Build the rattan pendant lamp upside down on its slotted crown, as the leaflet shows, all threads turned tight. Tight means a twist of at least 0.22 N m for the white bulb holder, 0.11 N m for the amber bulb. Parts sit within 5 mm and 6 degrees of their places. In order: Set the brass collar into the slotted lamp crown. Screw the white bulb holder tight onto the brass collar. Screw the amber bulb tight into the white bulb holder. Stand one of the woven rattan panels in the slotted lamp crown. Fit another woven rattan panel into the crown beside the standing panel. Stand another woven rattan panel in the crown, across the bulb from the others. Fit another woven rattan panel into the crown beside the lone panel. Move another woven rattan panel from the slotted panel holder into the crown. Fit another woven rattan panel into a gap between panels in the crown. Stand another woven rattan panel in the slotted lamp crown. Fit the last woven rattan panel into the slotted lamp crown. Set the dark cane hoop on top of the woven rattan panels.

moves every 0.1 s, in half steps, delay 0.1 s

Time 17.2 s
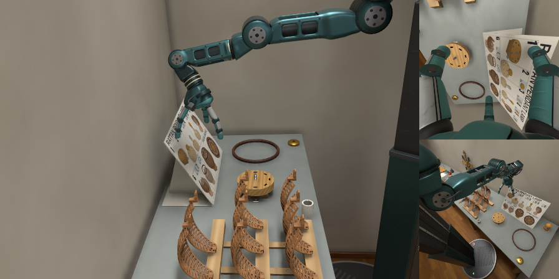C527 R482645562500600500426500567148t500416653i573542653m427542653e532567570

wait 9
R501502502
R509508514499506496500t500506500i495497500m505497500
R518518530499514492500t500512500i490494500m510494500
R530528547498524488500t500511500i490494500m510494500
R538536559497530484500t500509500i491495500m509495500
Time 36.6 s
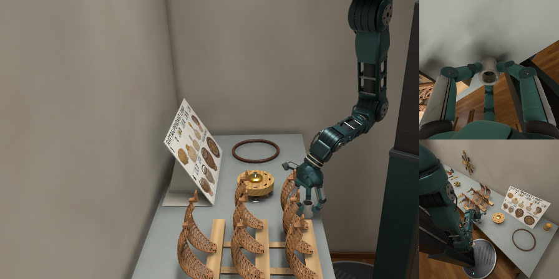C527 R567706529500600500597500525031t500477652i521512652m479512652e632642578

hold
Ri476486486m522487488
Rt500520491
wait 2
R500484500
R500466500
R499458503
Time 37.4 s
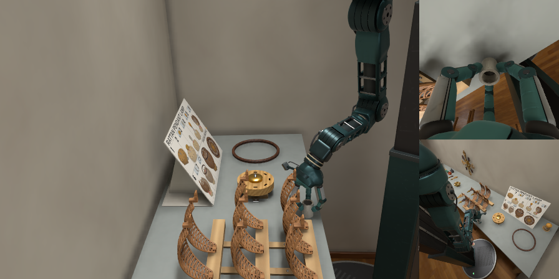C527 R567704529500600500597500525031t500477652i521512652m479512652e633642578

R495456506500502500500t500521490i474485485m523487487
R483454518502510499500t500524488i471483482m526485484
R467454534502518499500t500526486i469481479m529483481
R446456553500528500500t500527486i467481478m530483480
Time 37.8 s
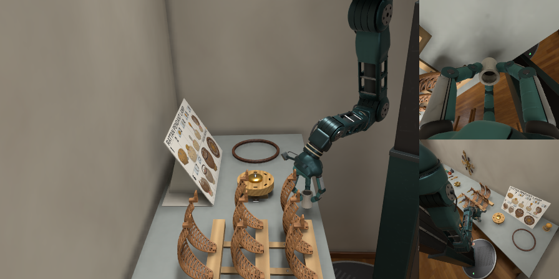C527 R565694531500600500598500521030t500477652i520512652m479512652e633642576

R431456568500534500500
R421458580500534500500i468481478m530483480
R416460586501534502500
R415466588503530501500
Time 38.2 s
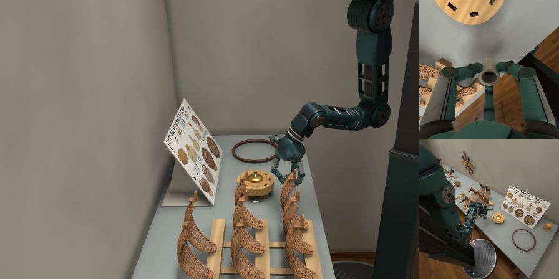C527 R550685546500600499600500497030t500477652i520512652m479512652e626644566

R418470585503526501500
R426480576503520501500
R437490564503514501500
R456504546503508501500
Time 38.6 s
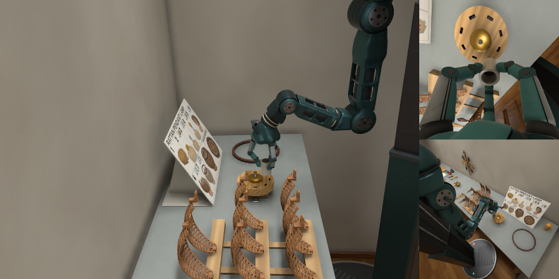C527 R533680563500600500598500480030t500477652i520512652m479512651e611644563

R472514530503506501500
R487522512
R497524503500500500500
R502518499
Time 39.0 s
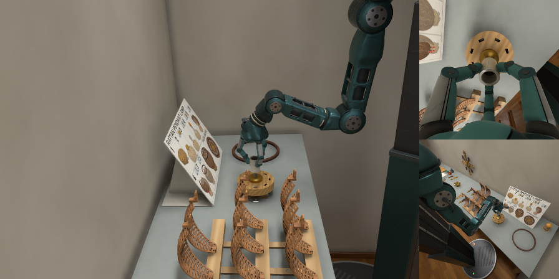C527 R527683568499600501597501476030t500477652i520512652m479512651e608644564

hold
hold
hold
R500500500501500502500
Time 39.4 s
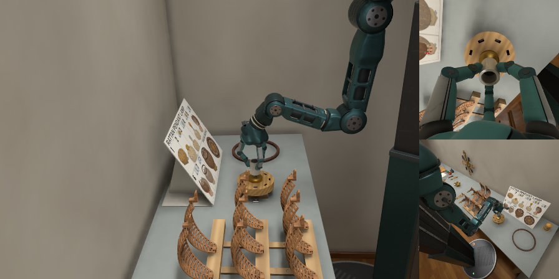C527 R528685568499600500597501477030t500477652i520512652m479512651e609644564

R500502500
R500504500501500502500
R500504500
R500508500
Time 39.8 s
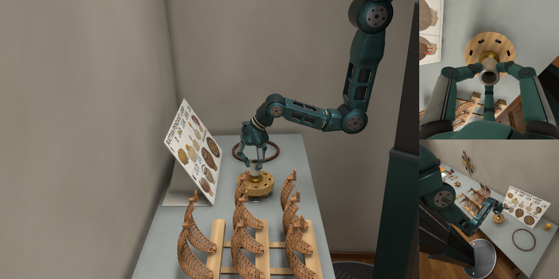C527 R527686568498600501597502477030t500477652i520512652m479512651e610644563

R500510500
R500510500
R500506500
hold
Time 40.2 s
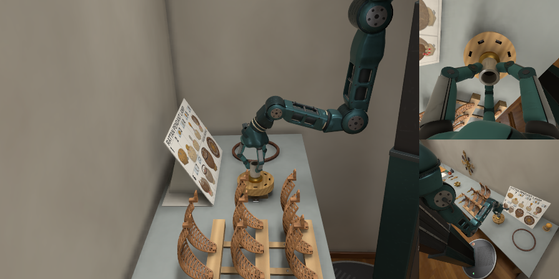C527 R528688568498600501597502477030t500477652i520512652m479512651e610644563

R500500500
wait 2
R500500500500518500500
R500500500500538500500i468480478m531483480
R502500499500566500500
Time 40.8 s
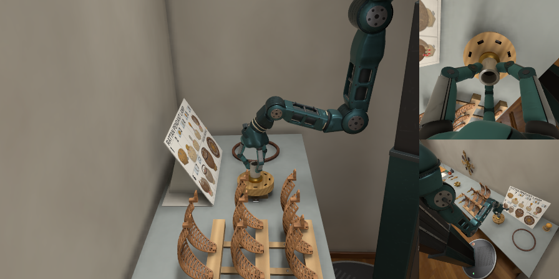C527 R528688568498600501596502472030t500477652i520512652m479512651e610644563

R502500499500590500500
R502502499500608500500i468480478m531483480
R500502500500616500500i468480478m531483480
R500500500500612500500i468480478m531483480
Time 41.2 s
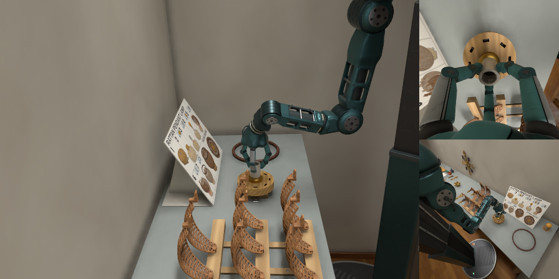C527 R528688568499600501563502422030t500477652i520512652m479512651e604643562

R500500500500602500500i468480478m531483480
R500500500500580500500i468480478m531483480
R500500500500554500500i468480478m531483480
R500500500500526500500i468480478m531483480
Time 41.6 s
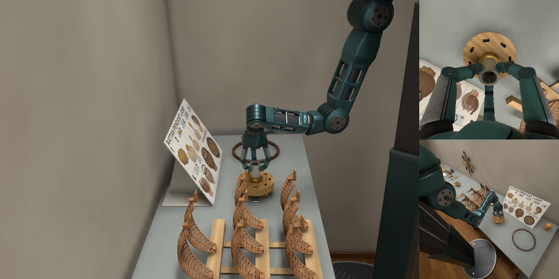C527 R528688568500600502490502400030t500477652i520512652m479512651e590640559

R500500500500508500500i468480478m531483480
Ri468480478m531483480
Ri468480478m531483480
Rt500521490i475484485m524487486
Rt500507497i491494496m509495496
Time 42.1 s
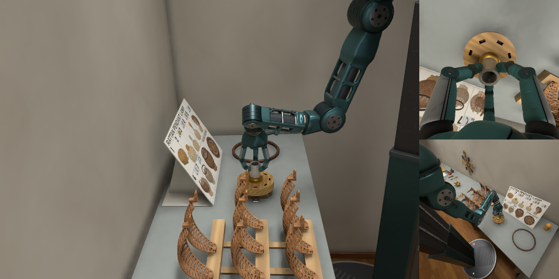C527 R528688568500600502483502401031t500477652i520512652m479512652e589640559

Rt500499500i501500500m499500500
R500500500500498500500t500499500
R500500500498496501500t500499500i501501500m499501500
R501502502488486502500t500498500i501501500m499501500
R499502504475474502500t500494500i505503500m495503500
R499502509458452499500t500491499i508504499m493504500
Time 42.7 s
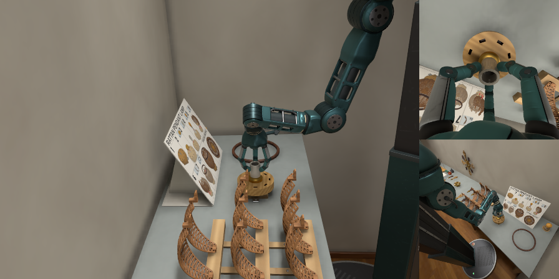C527 R528688568500600498488498401036t500474653i523513653m477513652e590640560

R497502511442432495500t500493500i506503500
R493502511435424487500t500497500m498501500
R490502509440424481500
R489502506457438484500
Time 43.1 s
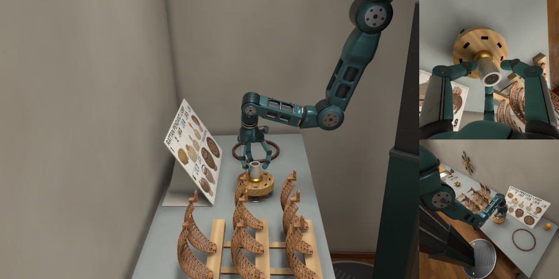C527 R528688569514592463528461413051t500466653i529517652m471517652e589640567

R494500500479456492500t500503500i497499500m501499501
R499498498492476496500t500508500i493496500m506497501
Rt500509500i493496500m507496500
Rt500507498i491495497m510495497
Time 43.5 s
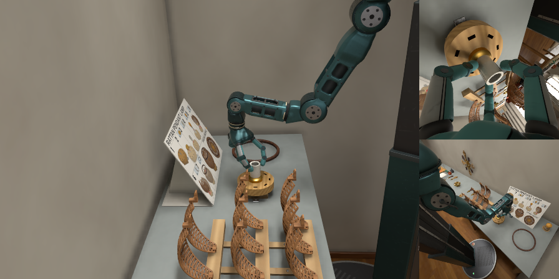C527 R527688569536581454550441437046t500469653i527516653m473516653e579635571

Rm506497497
Rt500509497i491495497m509495497
Rt500510497i490494497m510494497
Rt500510497i489494496m511494496
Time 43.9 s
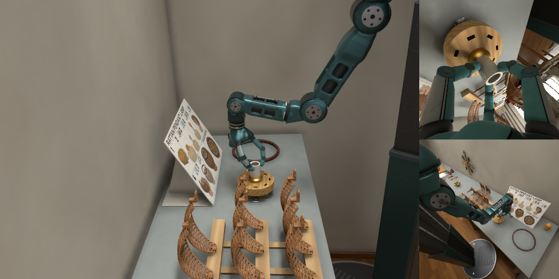C527 R527688569537581454551441437038t500472652i523513652m476514652e579635571

Rt500511496i488493495m512493495
Ri487492494m513492494
R502500499500500500500t500512496i486492494m514492494
Rt500513495i485491493m515491493
Rt500514495i484490493m516491493
R502500499500502500500i483490492m517490492
R502500499500510500500t500515494i482489491m518489491
R503500501500524500500t500516494i481488491m519489491
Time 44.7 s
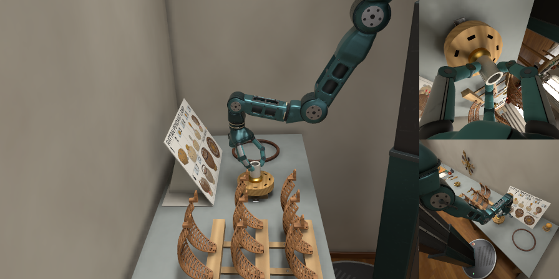C527 R527688569535581454550442436036t500474652i523513652m477513652e580636571

R505500503500542500500t500517493i480488490m520488490
R507500502497560499500i479487489m521488489
R509500501497578499500t500518492i478487488m522487488
R513500500498594501500i477486487m523487488
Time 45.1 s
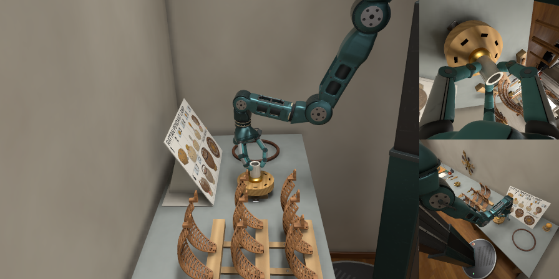C527 R527688570513581443518442421036t500474652i523513652m478513652e587639572

R514500498500606500500t500519492i475485487m524486487
R513500494497612499500t500520491i475485486m525486486
R510500493497614499500t500521491i474485485m526485485
R510500491498614501500t500521490i473484484m527484484
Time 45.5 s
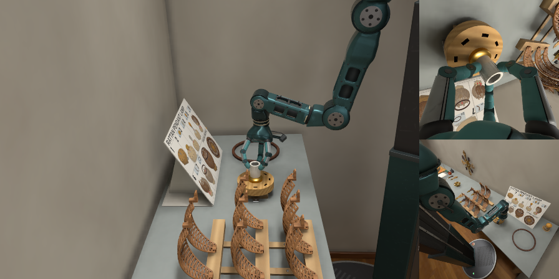C527 R529688569467581452456442432035t500475652i522513652m477513652e602643568

R506500487498612501500
R505500488496610501500t500523489i471483482m529483482
R500498487496606501500
R498498488498604501500t500524489i469482481m531482481
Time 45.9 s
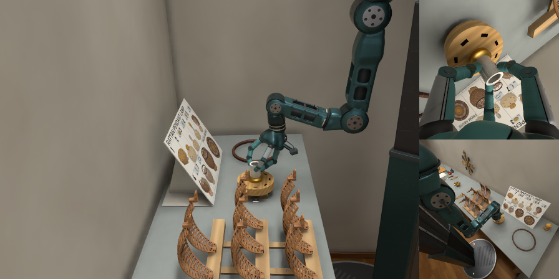C527 R529688568442581490420441485035t500475652i522513652m478513652e613644564

R496498489498604501500i468482480m531482480
R494498489499604503500t500525488i468481479m532482479
R493498490499606503500
R489500491499612503500
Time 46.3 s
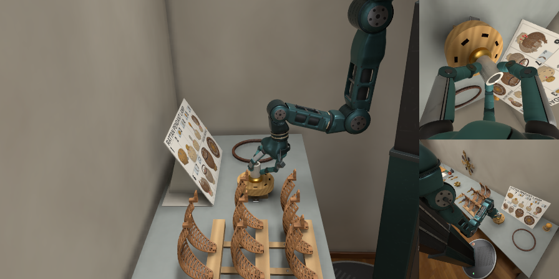C527 R529688567452581533432441544034t500475652i522513652m478513652e609644563

R487500494499614503500
R486498496499616504500
R487498498499616504500
R486498502501616502500
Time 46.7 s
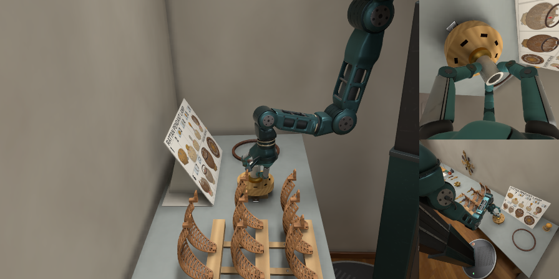C527 R528688566492581558488441580034t500475651i522513652m478513652e595641559

R487498504501614502500
R489498506501614502500
R490498509501612502500
R493498511503608501500
